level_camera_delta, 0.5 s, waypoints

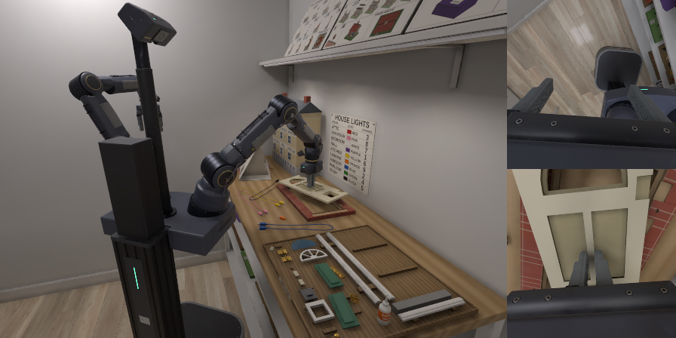R 271 523 1270, 0 100 0, 82 0 58, 10. L -533 240 1398, 0 100 0, 94 0 -34, 110. Base. Camera 1471, -1 32 95, 100 3 0

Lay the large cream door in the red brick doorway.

R497501480500531500490 L500500500500500500500 B500500500
